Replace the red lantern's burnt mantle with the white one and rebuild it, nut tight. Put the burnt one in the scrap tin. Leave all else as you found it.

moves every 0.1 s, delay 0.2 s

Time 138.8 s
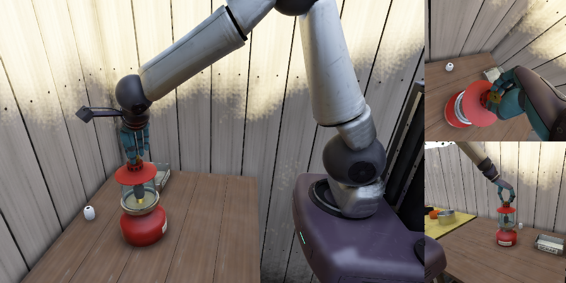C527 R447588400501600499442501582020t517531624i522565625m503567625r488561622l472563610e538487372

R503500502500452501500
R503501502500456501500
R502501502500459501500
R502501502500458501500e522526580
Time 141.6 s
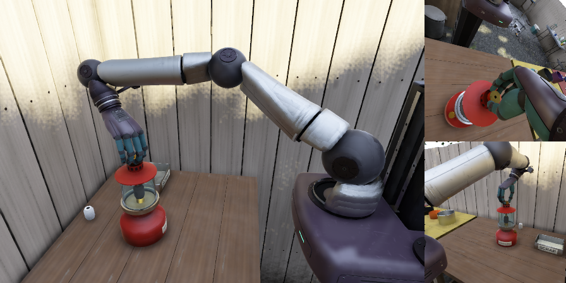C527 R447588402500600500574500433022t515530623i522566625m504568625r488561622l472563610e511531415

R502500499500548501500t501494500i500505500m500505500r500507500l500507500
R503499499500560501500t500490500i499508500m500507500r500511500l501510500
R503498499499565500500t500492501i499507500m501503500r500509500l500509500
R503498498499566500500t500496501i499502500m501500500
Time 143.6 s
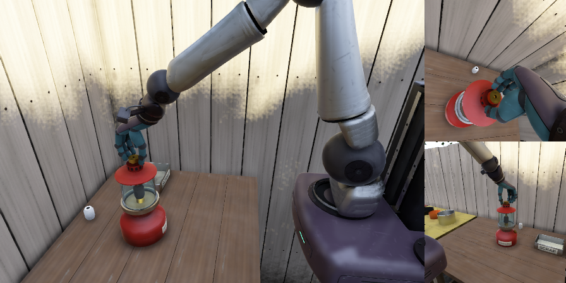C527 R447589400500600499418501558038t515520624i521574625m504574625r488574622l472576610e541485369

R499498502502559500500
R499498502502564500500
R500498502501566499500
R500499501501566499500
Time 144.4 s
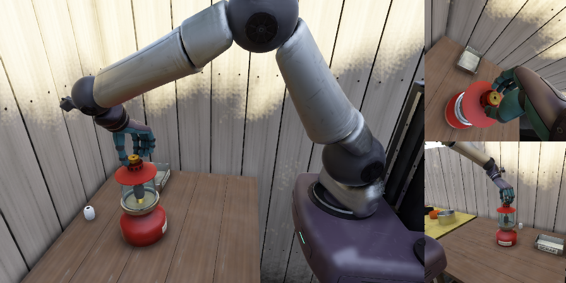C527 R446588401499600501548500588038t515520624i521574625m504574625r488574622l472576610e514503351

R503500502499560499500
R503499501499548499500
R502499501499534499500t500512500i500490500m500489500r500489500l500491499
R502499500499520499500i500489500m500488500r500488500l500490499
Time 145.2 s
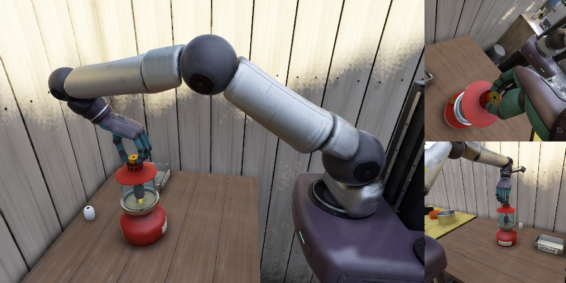C527 R447588402500600501599500515024t515527625i521566626m504567626r487564621l472564609e500520362

R500500499500469500500t504531487i499485495m500489496
R501499499500454500500t503529488i499484494
R501499498500443500500i499482494m501487496r500499500l501499500
R501499498500437500500t500527489
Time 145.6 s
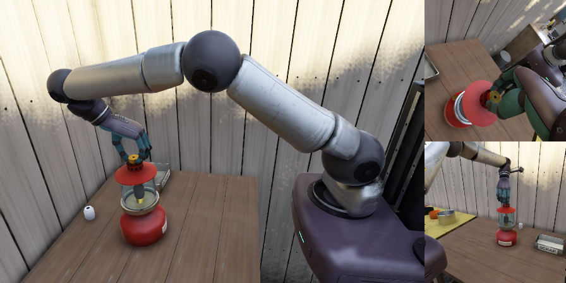C527 R446589402500600500590500543020t518532624i521566625m503567626r487561621l472563609e503515357

R502499498500435500500t499527489e544457484
R502499499501434500500
R502499499501434500500
R502499499500434500500
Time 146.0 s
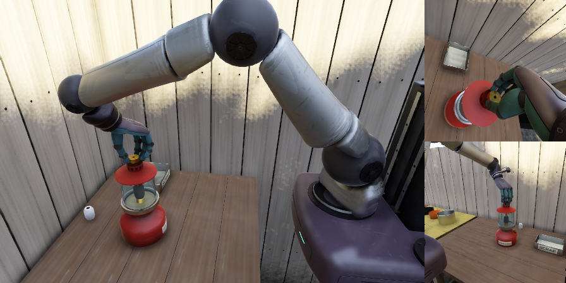C527 R446588401500600500536500593020t518531624i521565625m503566626r487560621l473562609e517501351

R503499499500434500500t498528488
R503499499500434501500
R503499500500439501500
R503499500500447501500
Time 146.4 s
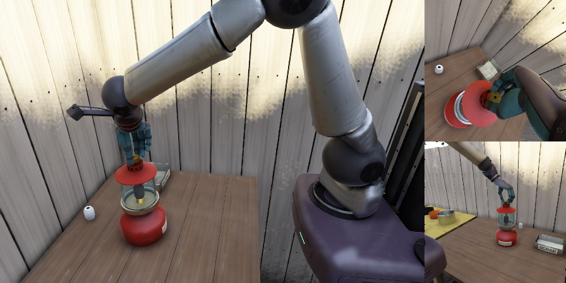C527 R446588401501600500460501592020t518531624i521565625m503566626r487560621l473562609e532490356

R503499501500455501500
R503499501500459501500t498528488
R503499501500462501500
R503499502500462501500e516500550
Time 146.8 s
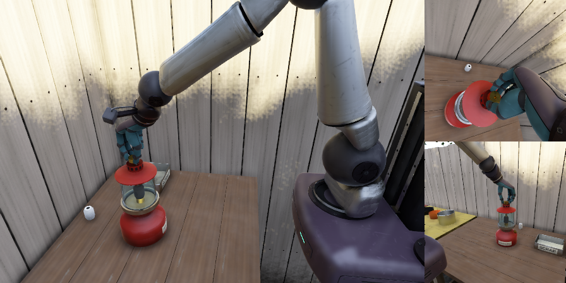C527 R447588400501600500416501554020t517531624i521565625m503566626r487560621l473562609e541485369

R503499502500463500500
R503500502500461500500e513509555
R502500502500459500500t498528489i500484495m502488495
R502499503499457501500
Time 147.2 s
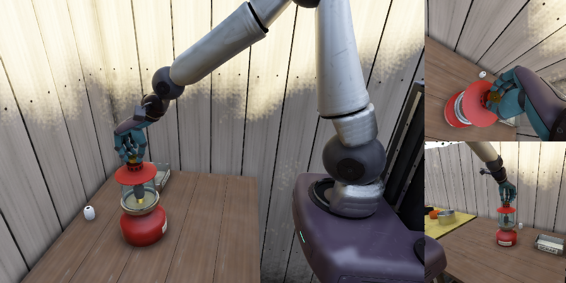C527 R447589400501600501401501512020t517531624i521565625m503566626r487560621l473562609e546486386

R502499503499451501500e508529568
R502499503498444501500
R501499503498438501500
R501499504499436500500
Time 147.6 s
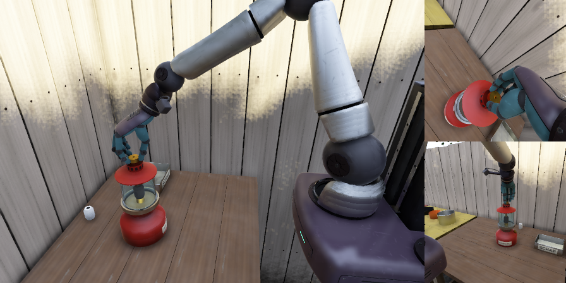C527 R448588400501600501410501457020t515530624i522564625m505567626r487560621l473562609e548494408

R500499504499435500500
R500499504500435500500
R500499503499435500500
R500499503500435500500
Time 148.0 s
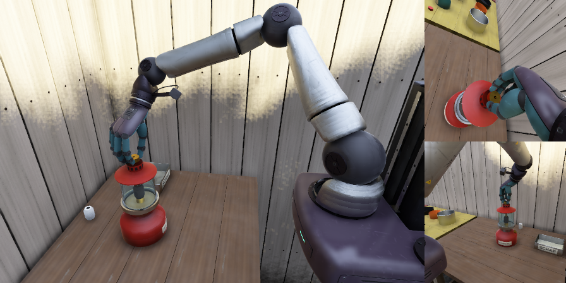C527 R448588401500600500465500406020t515530624i523564625m505567626r487560621l473562609e538511423

R500499502500448499500
R500499501500469499500
hold
hold
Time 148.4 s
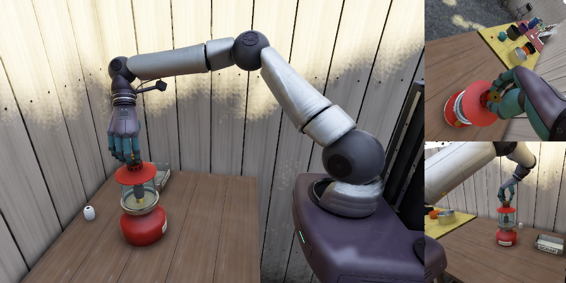C527 R448588402500600500529500404020t515531624i523564625m505567626r487560621l473562609e523523422

hold
R500499500500496500500t501528489m500486495
R499499500500479500500
R499499500500460500500
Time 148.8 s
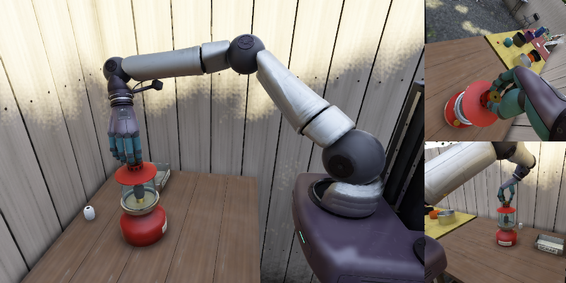C527 R448588402500600500531500405020t515531624i523564625m505568626r487560621l473562609e522524422

R499499500500455500500
R499499499501462500500
R500499499501476500500
hold
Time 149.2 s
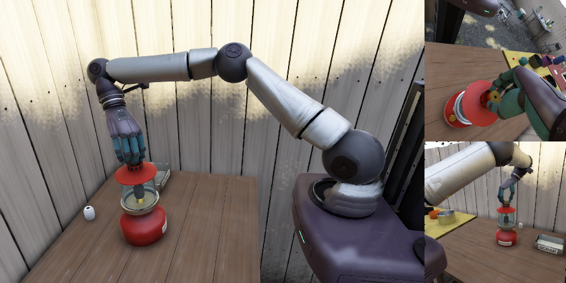C527 R447588402500600499569500428020t515531624i523564625m504568626r487560621l473562609e513529416

hold
hold
Rt502528488
hold
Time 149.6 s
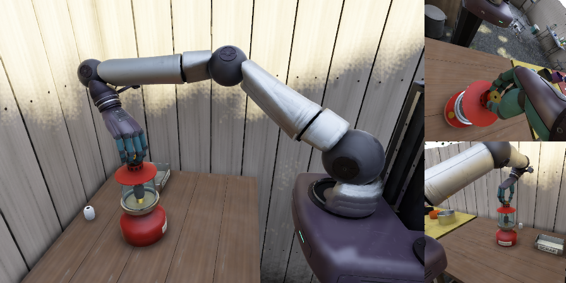C527 R447588402500600500576500435020t515531624i523564625m504568626r487560621l473562609e511530414

R501499499500502500500t501515496i498492498m500493498
R501499499500507500500t499500500i500499500m500499500
R501499499500520500500t500498500i500502500m500502500r500502500l500502500
R501500499500539500500t500496500i501504500m500504500r500505500l500505500
R502500499500554500500t500490499i500509499m500509499r500511500l500511500
R503499499500563500500t500490500i499509499m500506499r500512500l500511500
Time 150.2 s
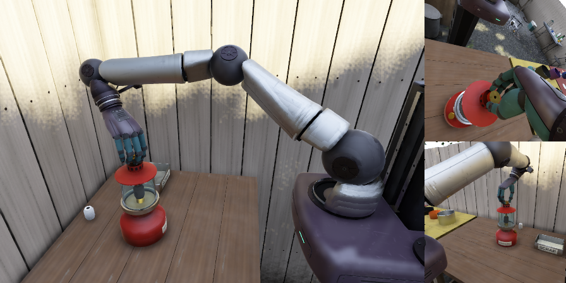C527 R447588402500600500567500425025t515528624i523567626m504569627r487561621l473563609e514528417

R504498499499566500500t500494500i498504500m500501499l500508500
R503498498499566500500t500499500i499500500l500504500
R502499498499566500500t500501500i499498500
R502499498500566500500
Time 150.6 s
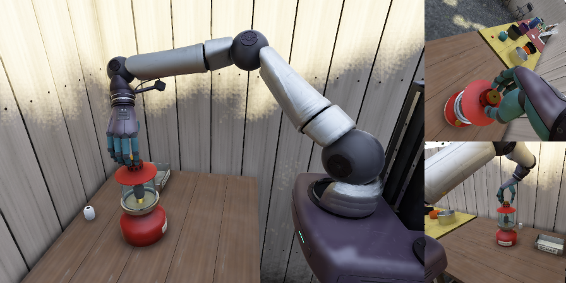C527 R447588402500600500500500400041t515519624i522575625m504575625r487573621l473575609e532516423

R502499498500567501500
R502499498500567501500
R501500499500563501500
R501500499500557501500
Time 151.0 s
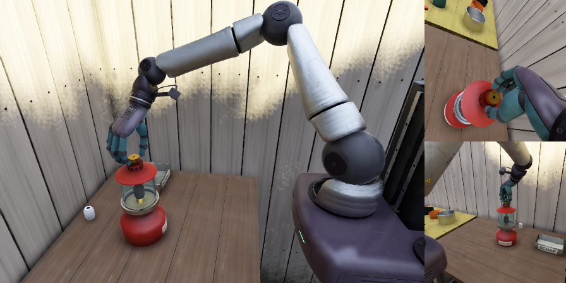C527 R448588401501600500429501430039t515520624i521574625m504574625r487574621l473576609e546499414

R500500499500551501500
R501499499501546501500e493476435
R500498499501542501500e490483438
R500497499501539501500e488488442
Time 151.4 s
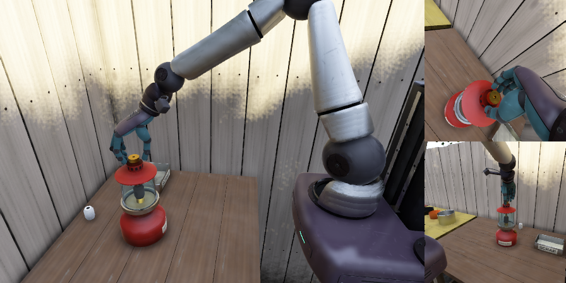C527 R447589401501600499401501490038t515520624i521574625m504574625r487574621l473576609e547488393

R500497499500538501500e487493446
R500497500501538500500e486497450
R500498501501539500500
R500498501501540500500
